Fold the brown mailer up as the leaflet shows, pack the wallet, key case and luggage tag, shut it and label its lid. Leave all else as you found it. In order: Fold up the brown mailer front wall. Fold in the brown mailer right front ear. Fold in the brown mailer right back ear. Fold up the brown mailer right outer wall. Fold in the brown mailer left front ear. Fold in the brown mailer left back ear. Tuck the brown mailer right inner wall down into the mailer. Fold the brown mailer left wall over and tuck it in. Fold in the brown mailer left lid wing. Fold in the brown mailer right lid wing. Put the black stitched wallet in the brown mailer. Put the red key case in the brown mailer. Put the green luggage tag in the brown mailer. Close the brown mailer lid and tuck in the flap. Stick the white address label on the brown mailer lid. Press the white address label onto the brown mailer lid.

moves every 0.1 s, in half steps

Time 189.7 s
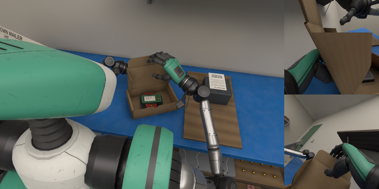C548 R509623399430542557467409527052t515512625i521579625m504579625r487580622l473581609e561653290 L505666415545586476413536468050t515486624i521421625m504421625r487420622l473418609e404650363

R487496510474500468500l500503500
R487496510474500468500
R486500509474500468500i500501500
R488502508474500468500
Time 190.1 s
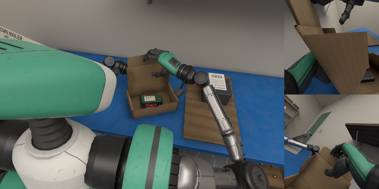C548 R507624401441566547448425542054t515512625i521581625m504582625r487582622l473584609e573636295 L505666415545586476413536468050t515486624i521421625m504421625r487420622l473418609e404650363

R490504507474500468500
R490508507474500468500
R489512509474502468500l501496501
R489516509472500467500l502493501
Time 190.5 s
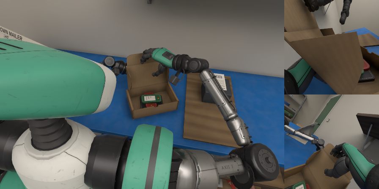C548 R506626402459585534434447553055t515512625i521582625m504582625r487583622l472585609e576626303 L505666415545586476413536468050t515486624i521421625m504421625r487420622l473418609e404650363

R489508509474500468500l500497500
R489508505474500468500 Li501499500
R489510505474500468500l500501500
R492510506474500468500
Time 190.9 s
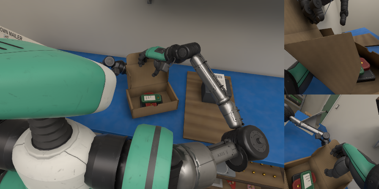C548 R505629403479596517425473561055t515512625i521582625m504582625r487583622l473583609e573623316 L505666415545586476413536468050t515486624i521421625m504421625r487420622l473418609e404650363

R492512506474500468500l500502500
R491512504475500470500
R495506503484500479500l499501500
hold
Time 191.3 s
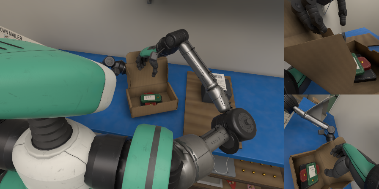C548 R504631403499600501422498563055t515512625i521582625m504582625r487582622l473584609e568619327 L504667415545586476413536468050t515486624i521420625m504421625r487420622l473418609e404650363

hold
hold
R507510477505500506500t500501500i500499500r500498500l500498500
R515522456509500511500t500505499i500497500m500499500e540508429
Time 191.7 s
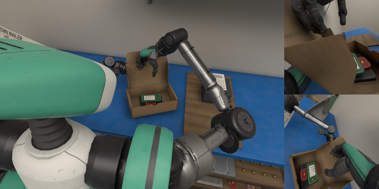C548 R504631402498600502422497563055t515512625i521581625m504582625r487582622l472584609e569619326 L505666415545586475413536468050t515486624i521420625m504421625r487420622l473418609e404650363

R520532442511500515500t500510499i500494500m500497500r500499500l500499500
R520534447513500518500t500499500i500501500m500499500l500501500 Li499500500
R514540454514500520500r500501500
R513544461516500519500t500495500i500503500
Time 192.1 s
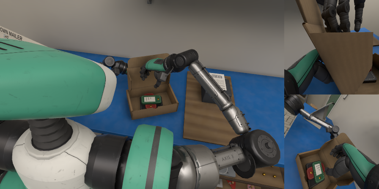C548 R508638392487598511424483562051t515514624i521580625m504580625r487581622l473584609e577620306 L505666415545586476413536468050t515486624i521420625m504421625r487420622l473418609e404650363

R511544466516498521500 L500500500
R512542474516498521500t500502500i500498500m500498500r500498500l500497500
R510538484515500519500t500505500m500499500
R508534490514500516500t500502500i500498500m500498500l500498500
